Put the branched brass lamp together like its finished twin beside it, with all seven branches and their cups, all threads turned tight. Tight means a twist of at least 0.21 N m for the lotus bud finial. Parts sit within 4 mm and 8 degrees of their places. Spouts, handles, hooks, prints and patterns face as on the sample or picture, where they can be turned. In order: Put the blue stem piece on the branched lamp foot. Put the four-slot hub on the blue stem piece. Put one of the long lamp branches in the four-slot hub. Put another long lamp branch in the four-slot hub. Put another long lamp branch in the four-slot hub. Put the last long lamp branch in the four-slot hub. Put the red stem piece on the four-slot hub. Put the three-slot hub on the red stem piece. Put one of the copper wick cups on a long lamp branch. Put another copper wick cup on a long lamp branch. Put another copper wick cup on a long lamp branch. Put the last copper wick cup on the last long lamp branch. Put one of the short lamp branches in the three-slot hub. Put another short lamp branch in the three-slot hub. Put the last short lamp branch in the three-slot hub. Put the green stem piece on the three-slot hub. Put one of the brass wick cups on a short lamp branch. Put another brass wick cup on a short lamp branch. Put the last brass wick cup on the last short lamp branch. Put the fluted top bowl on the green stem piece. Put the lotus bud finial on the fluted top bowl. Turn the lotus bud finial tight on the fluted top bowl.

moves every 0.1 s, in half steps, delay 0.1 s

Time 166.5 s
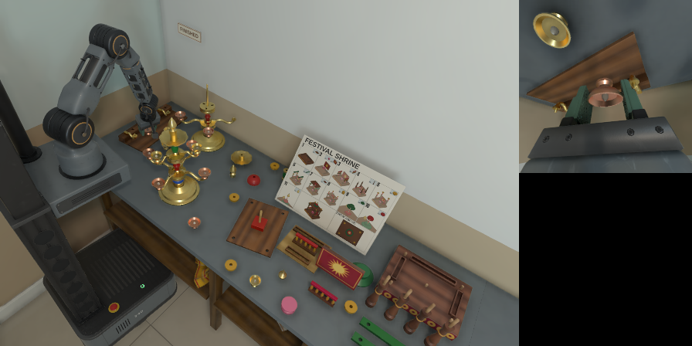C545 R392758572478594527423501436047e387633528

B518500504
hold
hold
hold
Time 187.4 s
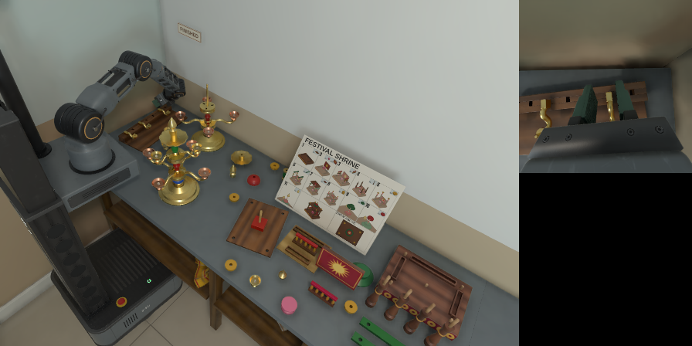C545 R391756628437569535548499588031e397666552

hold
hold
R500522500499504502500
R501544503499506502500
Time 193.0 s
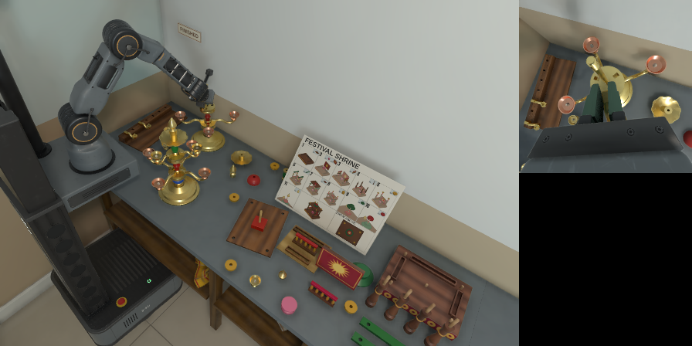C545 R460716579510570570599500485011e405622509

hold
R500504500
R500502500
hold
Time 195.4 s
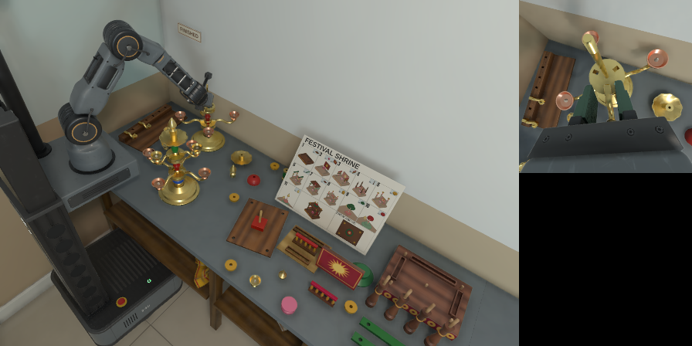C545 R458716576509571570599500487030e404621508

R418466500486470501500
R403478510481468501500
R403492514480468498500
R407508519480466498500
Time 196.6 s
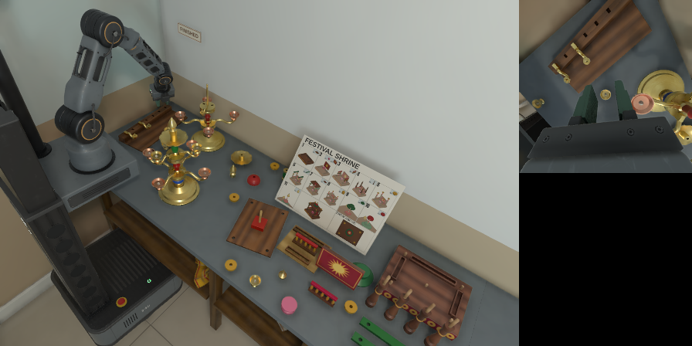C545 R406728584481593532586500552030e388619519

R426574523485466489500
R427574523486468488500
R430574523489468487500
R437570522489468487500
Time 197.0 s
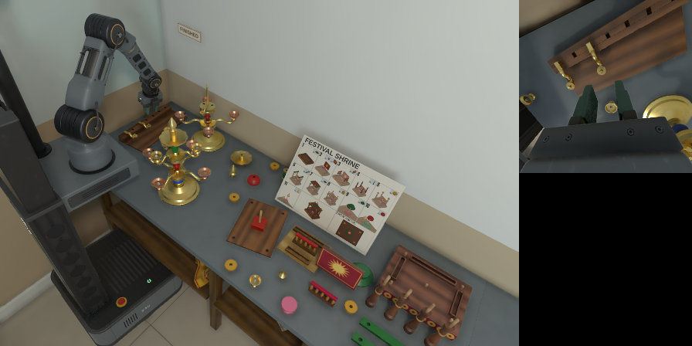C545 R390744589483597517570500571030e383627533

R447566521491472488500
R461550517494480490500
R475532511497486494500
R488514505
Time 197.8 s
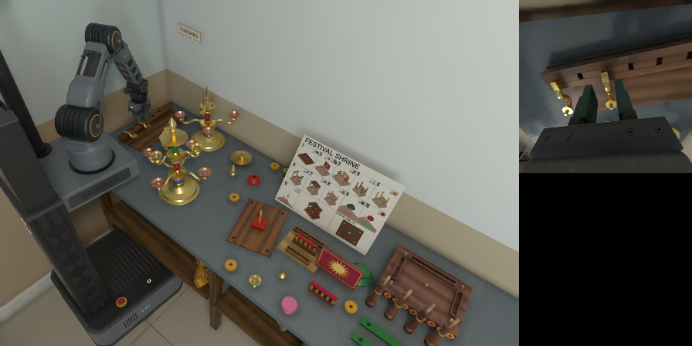C545 R377759595491599506552500585030e375639546

R502514501502498501500
R502528501502496501500
R502536501
R499536502500498500500
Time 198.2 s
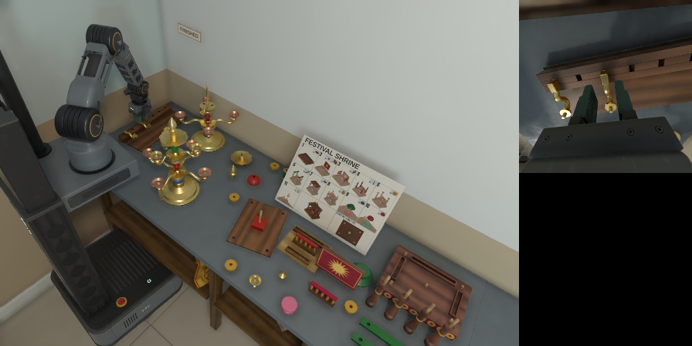C545 R377762595491599506551499586030e376641547

R500532500
R500522500
R500510500
hold
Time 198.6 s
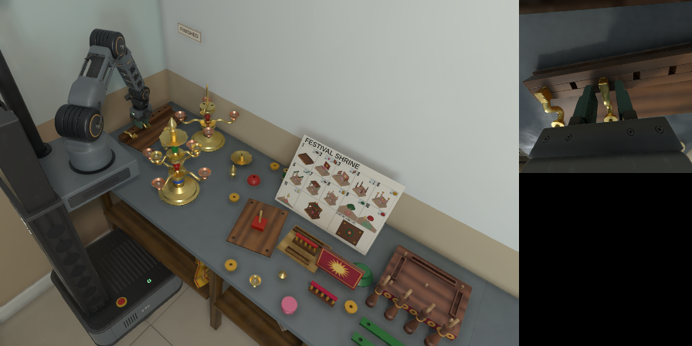C545 R377769595490599506550500587030e376646550

R500500500
R500500500500500500470
hold
R500502500
hold
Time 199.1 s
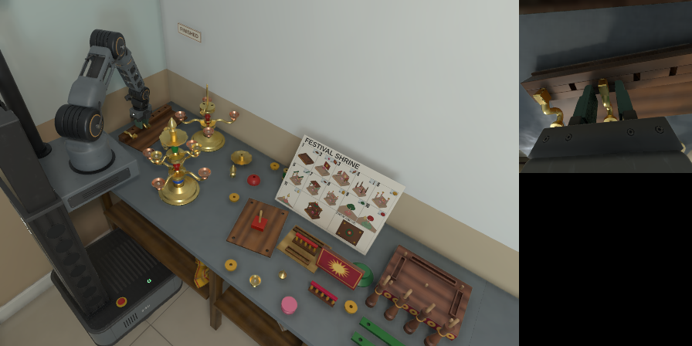C545 R377769595490599506550499587028e376647550

hold
hold
hold
hold
R500478500500500500505
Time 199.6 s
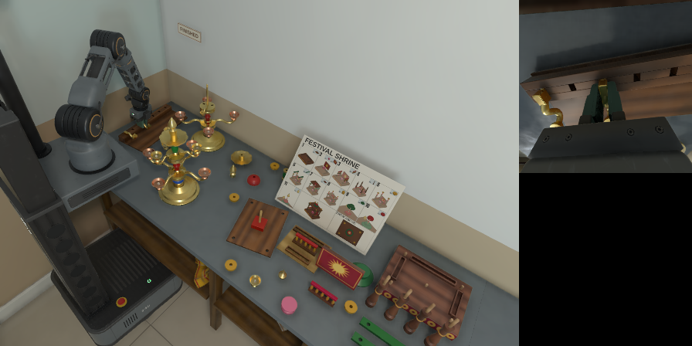C545 R377770595490599506550499587011e376647550

R500458500
R500444500
R504440497
R520434493501500503500
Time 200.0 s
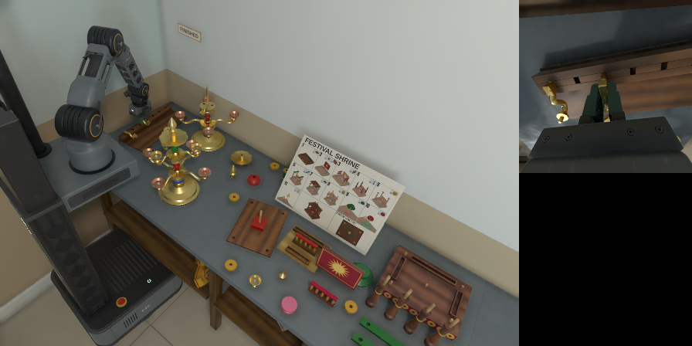C545 R377762595491599506550499587011e376642547

R537430484
R557428477501498503500
R570428473501494503500
R578430471501490503500
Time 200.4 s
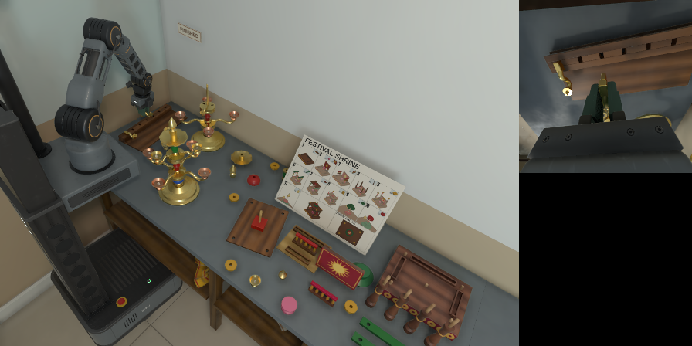C545 R383750593489599507550499587011e379631538

R580434467501488503500
R583436466500488500500
R583438466500488500500
R585440467500488500500
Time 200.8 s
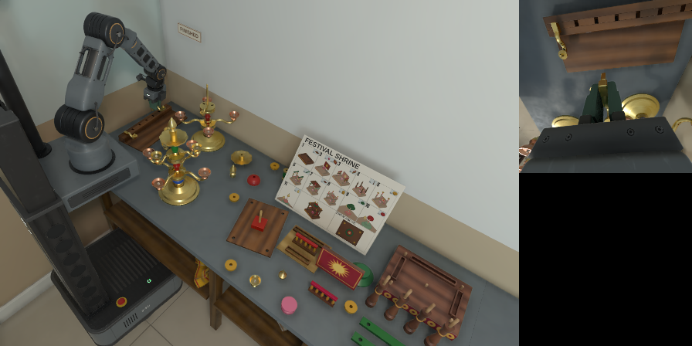C545 R399735586487599507543499590011e385623527

R587442468500486500500
R588442466500486500500
R589444467500486500500
R591448468498484499500
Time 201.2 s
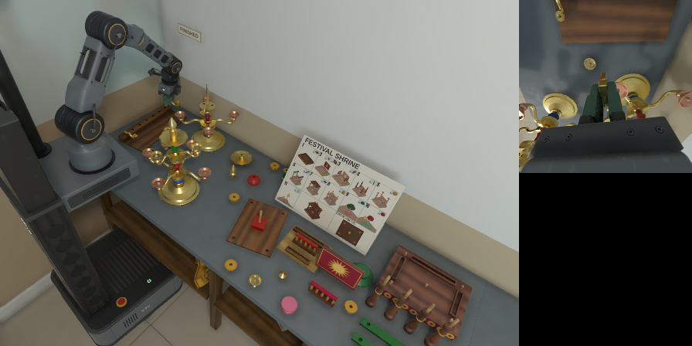C545 R420721578486599506534499594011e391620519

R593452469498482499500
R594454470498482499500
R596460471498480499500
R601468476499474497500
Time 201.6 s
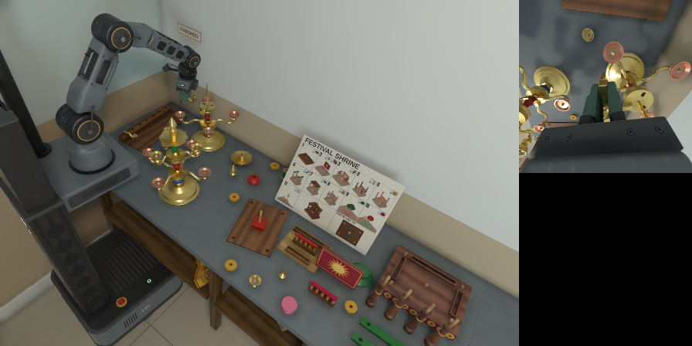C545 R440710572485599504521500598011e397620515

R605480485500470496500
R602494502501468494500
R594506520500464491500
R574516548499462493500
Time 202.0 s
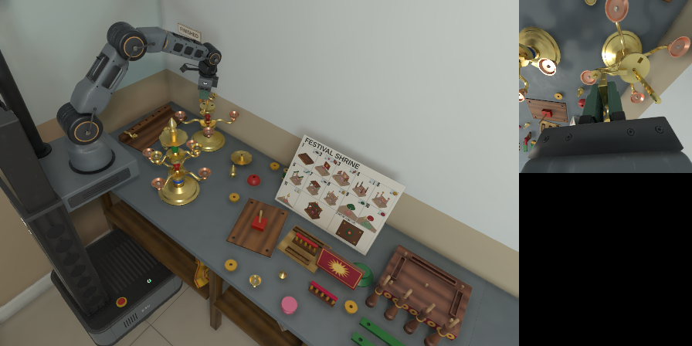C545 R461705569487599501501499600011e407627517

R551524569501462494500
R523538582502466497500
R501544581501468498500
R487538564501476498500
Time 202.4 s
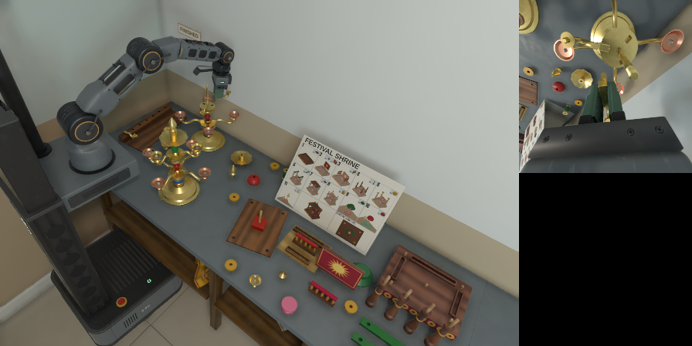C545 R473710581491600498474500597011e416643526

R488528542501486498500
R492514518
R497504505500498500500
R499500502
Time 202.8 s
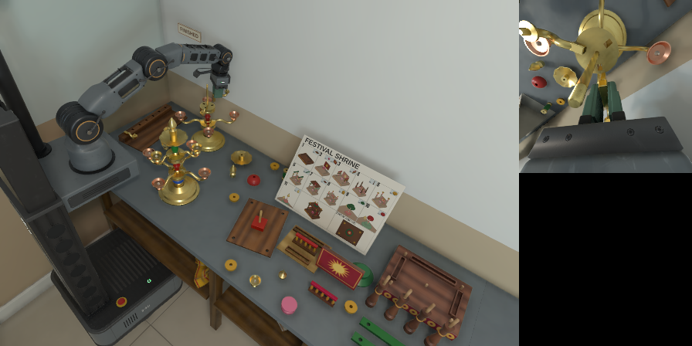C545 R471716591492600497462500593011e416652533

hold
hold
hold
R494504490
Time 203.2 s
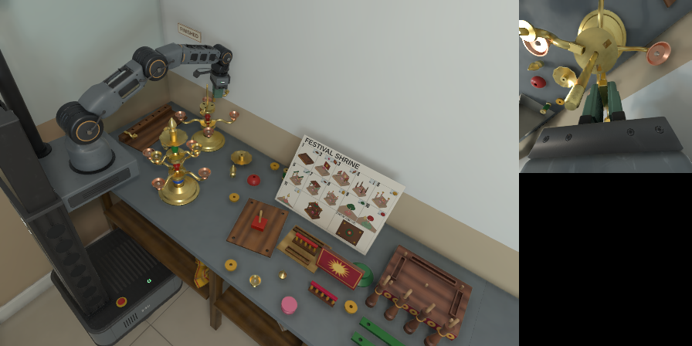C545 R471716591492600497462500593011e417653533

R489510482501502498500
R490514485
R495514493
R498516499
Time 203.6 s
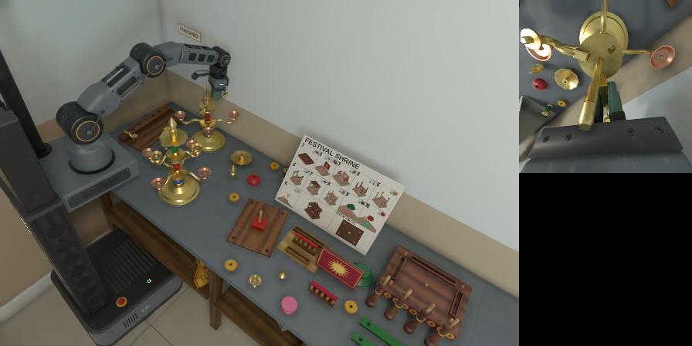C545 R469718588493600497463500593011e415648531

R500512500
R500508500
hold
hold
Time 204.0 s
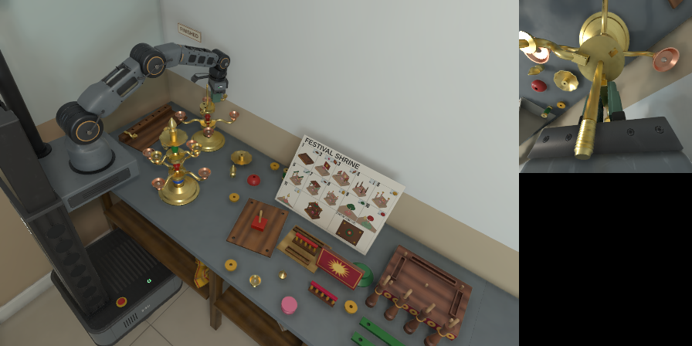C545 R469720588493600497463500593011e416649531

hold
R500508500
R500518500
R500520500
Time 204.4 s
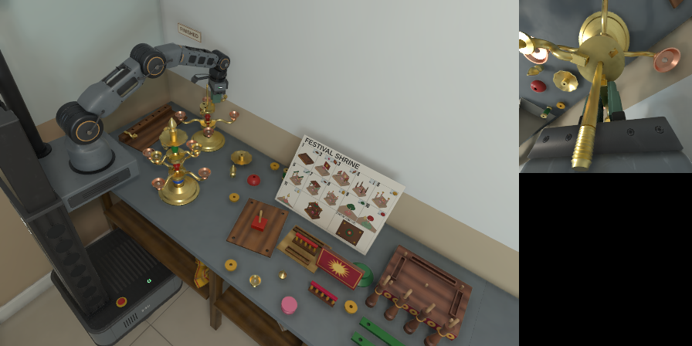C545 R469722588493600497463500593011e416649531

R500516500500500500519
R500510500
hold
hold
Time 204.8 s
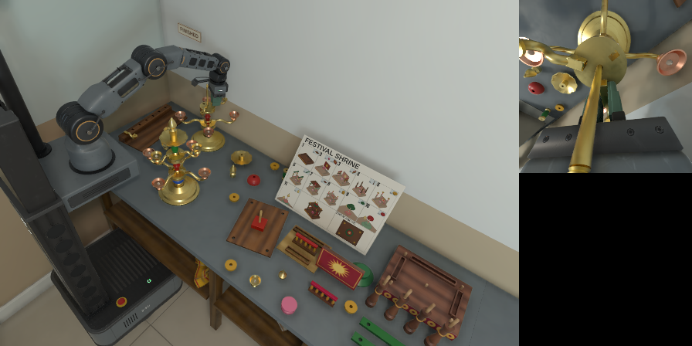C545 R469725588493600497463500593011e416651532

hold
hold
hold
hold
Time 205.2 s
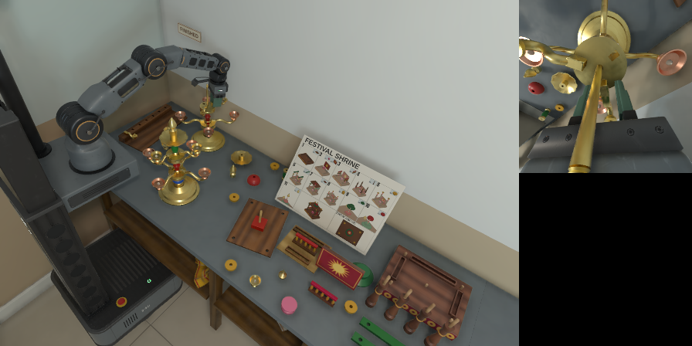C545 R469725588493600497463500593030e416651532

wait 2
R498480503
R497458505500502500500
R500442504502508501500
R505436498501518503500
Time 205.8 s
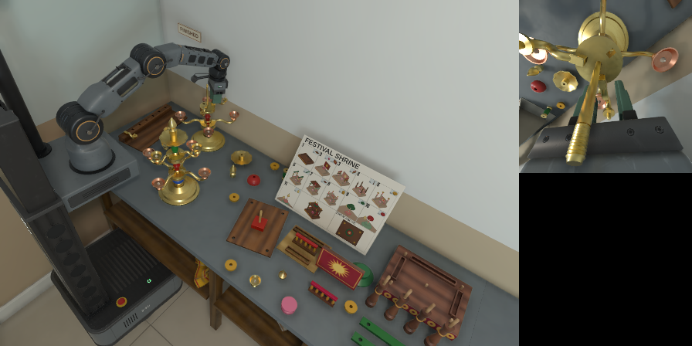C545 R469721589493600497463500593030e415649532

R517430478499524502500
R528426454498528499500
R523442435500526500500
R506466428499520502500
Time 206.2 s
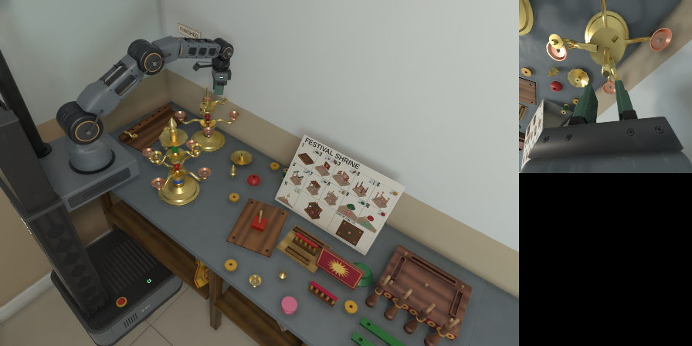C545 R472706584492600499479500598030e415644528

R473494430499516506500
R441514437500514509500
R417530451499512511500
R408540464498512512500
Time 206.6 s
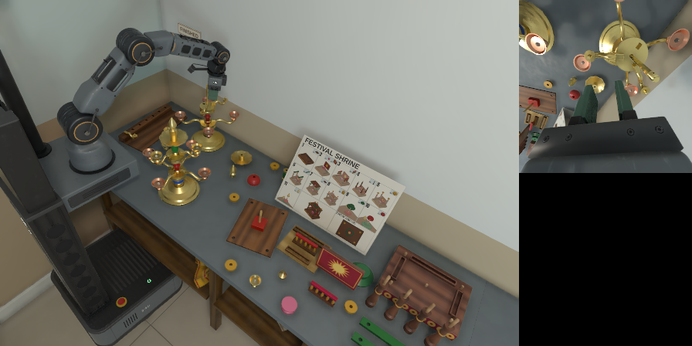C545 R468704570488599500492499600030e411631518

R404546476498512515500
R402546482500512516500
R402546487500516516500
R402548491501518519500
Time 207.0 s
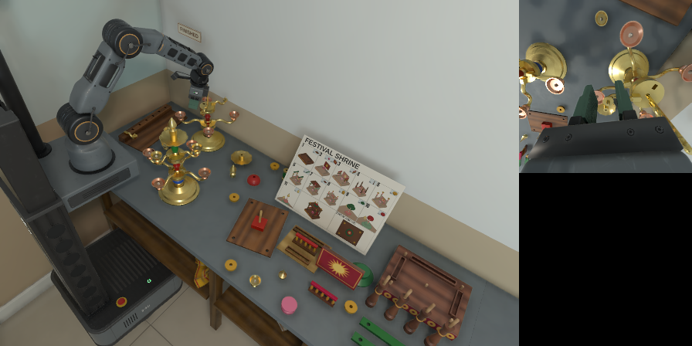C545 R445714563477597501502499600030e403623514

R402548495501518519500
R403546501503520520500
R403546505503522520500
R403548510504522521500
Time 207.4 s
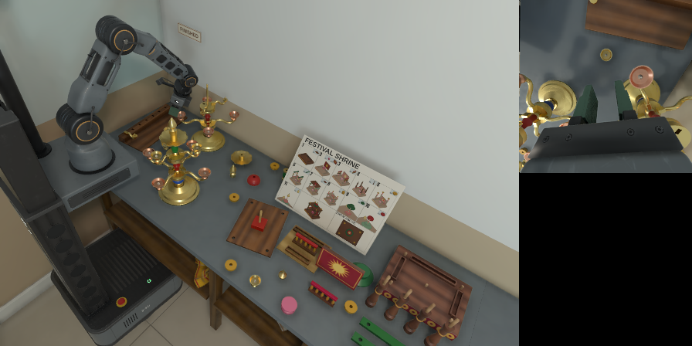C545 R424725563465593507517499599030e399621515

R404548513504520521500
R403548514505520519500
R405546518507518520500
R406546521508518518500
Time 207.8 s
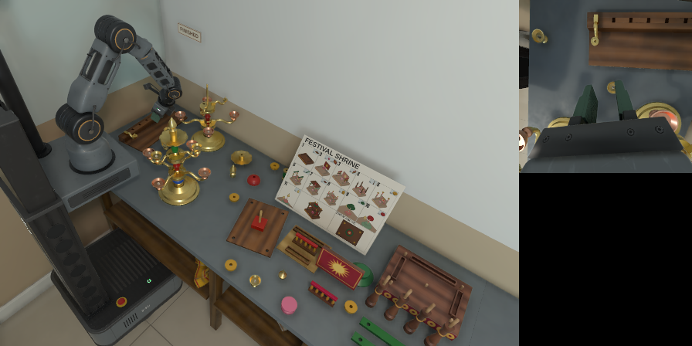C545 R403735565453587516532500595030e397622519

R407548523508518518500
R406548525508516518500
R406546528508514518500
R408546529509512517500
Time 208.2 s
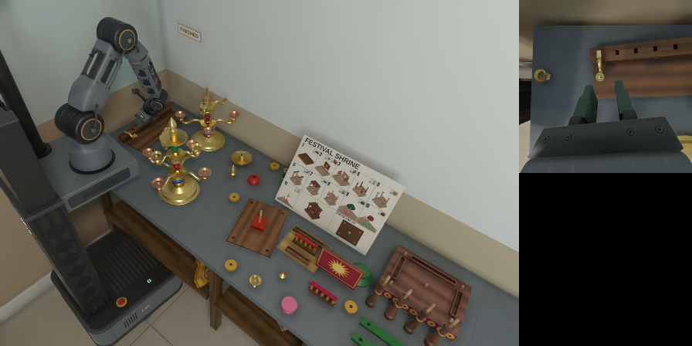C545 R386744569446580525542500591030e395627527

R412544526510510515500
R422540525510510515500
R440530521508506511500
R462518515505504507500
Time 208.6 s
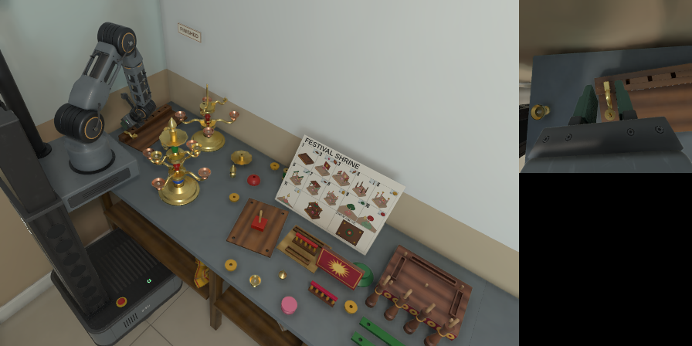C545 R365754575439571535550501587030e390635538

R481508510
hold
R499500502502500501500
hold
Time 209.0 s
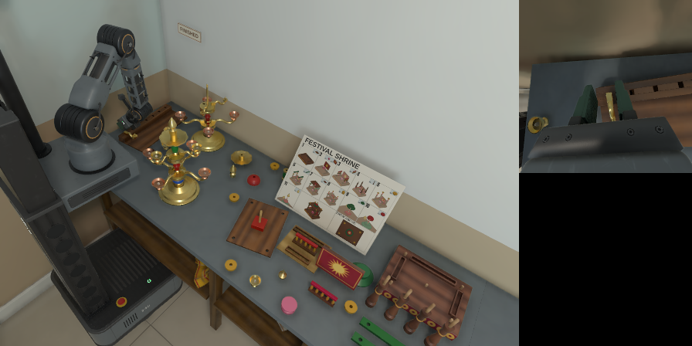C545 R362756576438569536551500586030e387639542

hold
hold
R502514501500498500500
R502528501501496498500
R502538501
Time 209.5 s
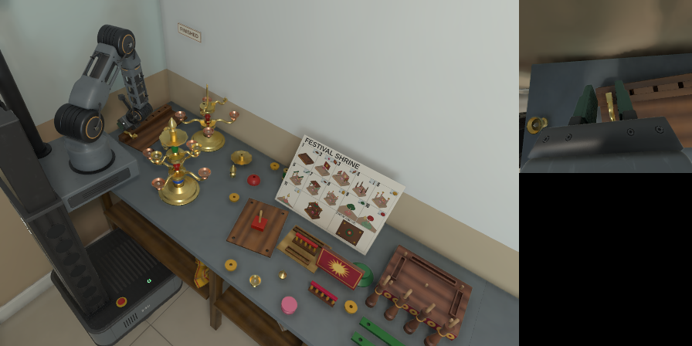C545 R362757577437569536550500586030e388640543

R500538500500498500500
R501532498
R501522498
R500512500
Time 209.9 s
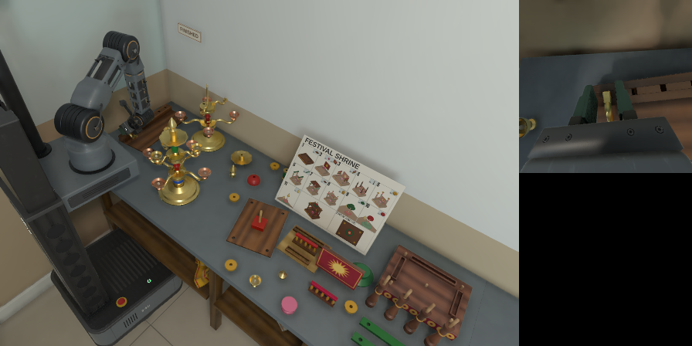C545 R362764577437569535549500587030e389647547

hold
hold
R500498500500500500470
R500500500
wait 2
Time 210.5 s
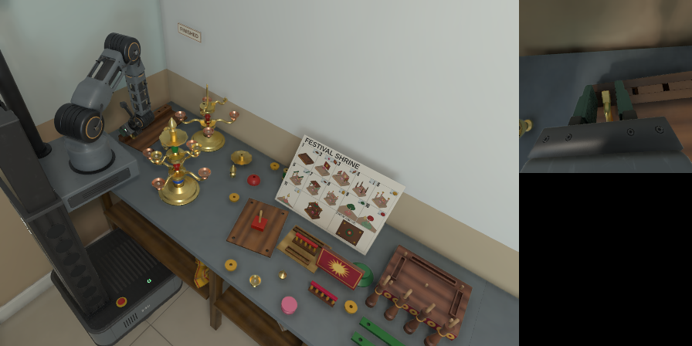C545 R362766577437569535549500587030e390648547

hold
hold
hold
hold
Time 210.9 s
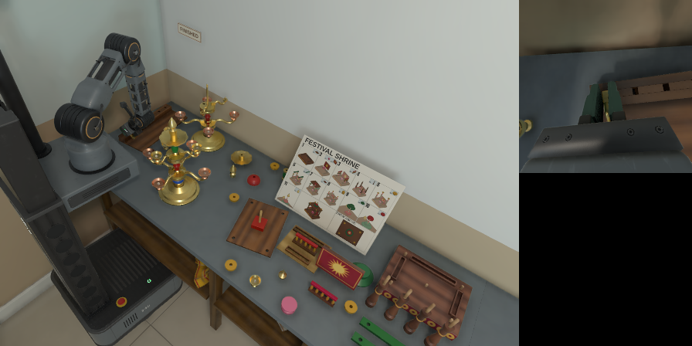C545 R362766577437569536549500587011e390648547

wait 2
R500480500500500500505
R500458500
R501444498
R501446498500498500500
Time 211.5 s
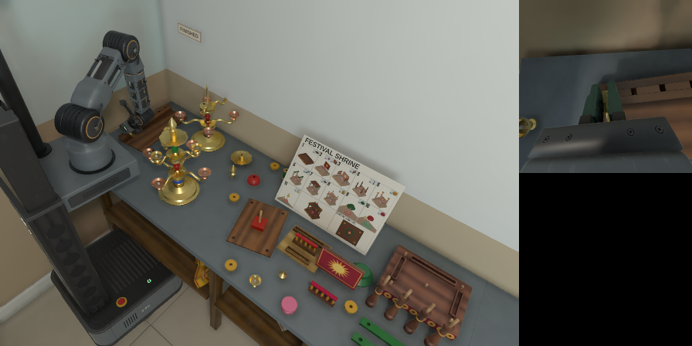C545 R362763577437569535549500587011e389644545

R500460500500486500500
R501478498500474500500
R504486497500466500500
R507486499500462500500
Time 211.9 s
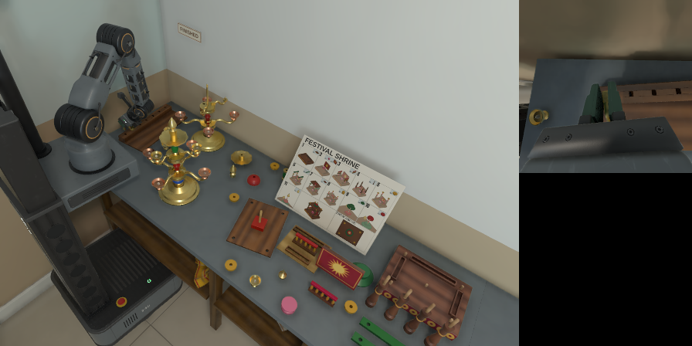C545 R362753576434569529540500592011e388637541

R509484500500462500500
R513484501500462500500
R516484500500462500500
R516484500500462500500
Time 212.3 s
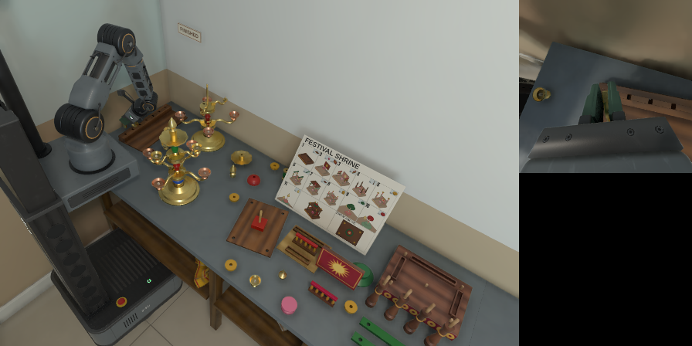C545 R364750576429569510514499599011e388638541

R518484501498462499500
R520484502498460499500
R521484503500462500500
R524482502500462500500
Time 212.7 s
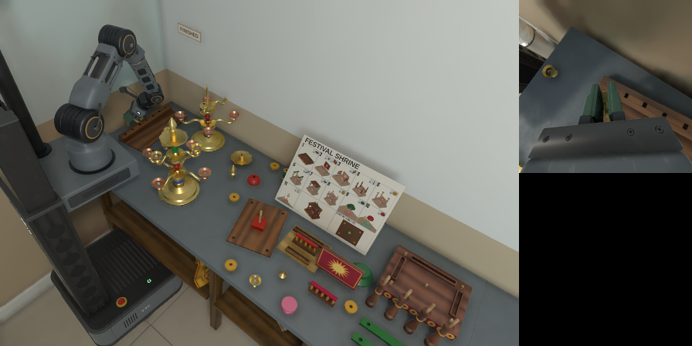C545 R367747576429570492489500599011e389639542

R527482501500462500500
R529482502500462500500
R530482503500462500500
R532480504500460500500
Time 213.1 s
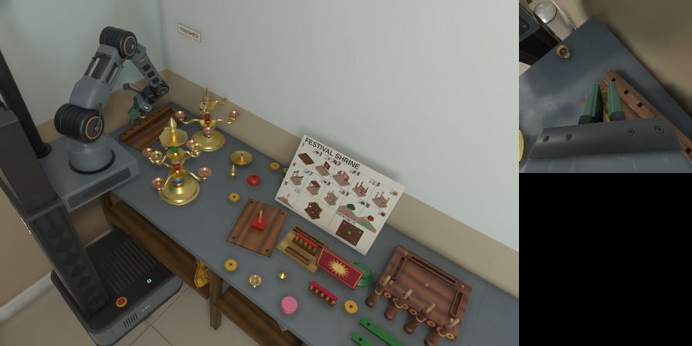C545 R373743577435570470458500591011e389641543

R535480503500460500500
R535482503500462500500
R537482504500462500500
R538480505500462500500
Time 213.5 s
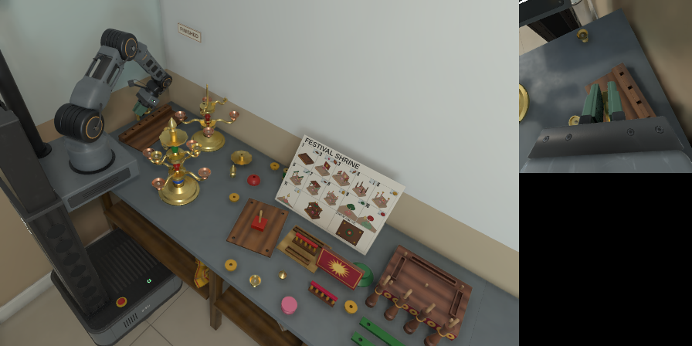C545 R381739578446570453434500575011e388644545

R541480505500462500500
R544480504500462500500
R545480505500460500500
R544480507500460500500
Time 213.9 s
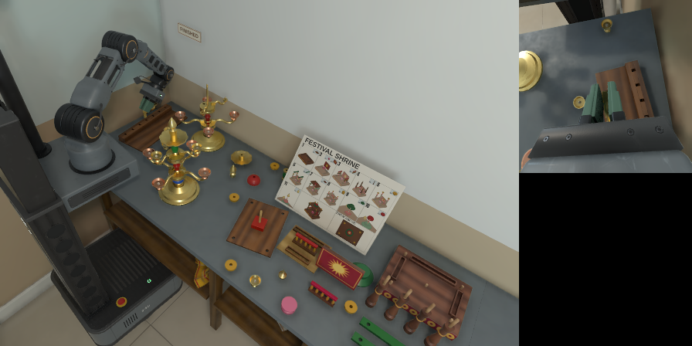C545 R389735579461570440416500554011e388646547

R544480507500462500500
R544480507501462498500
R546480508501462498500
R546478508500462500500
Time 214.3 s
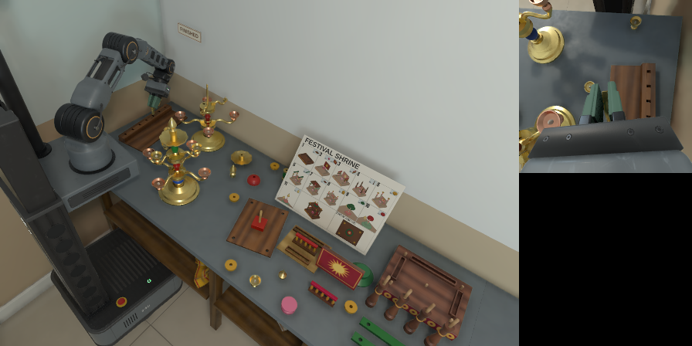C545 R399730580480570432404500528011e388648548

R546480508500462500500
R548480508501460498500
R548480508501460498500
R550480509502462501500
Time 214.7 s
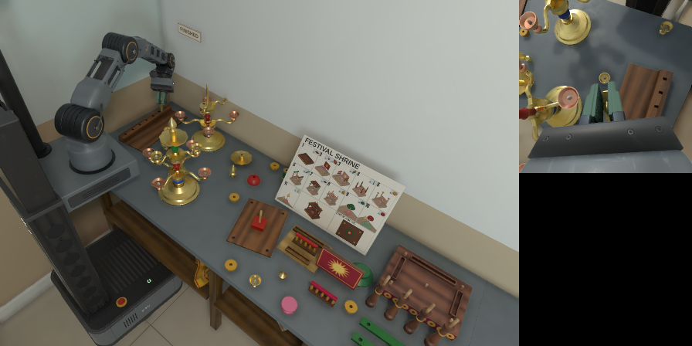C545 R408727582498570429400501504011e387648548

R551480510502462501500
R551480510500462500500
R552480513500460500500
R556480515501460498500
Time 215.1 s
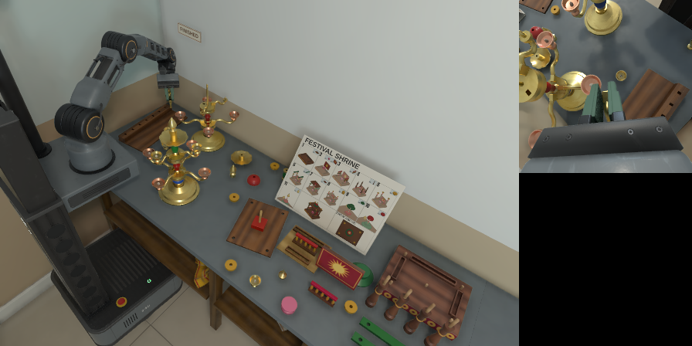C545 R418722584517571432403501476011e387646547

R558480514501462498500
R561480514500462500500
R563480515502462501500
R566480517502462501500
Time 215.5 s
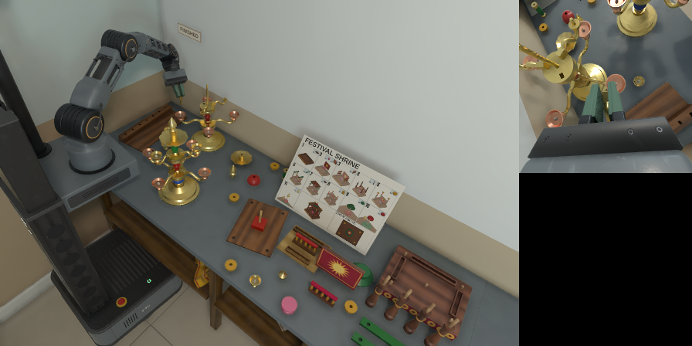C545 R432718587538571441416501446011e388644546

R565482518500462500500
R561484518501466498500
R547486515501474498500
R532490509500484500500
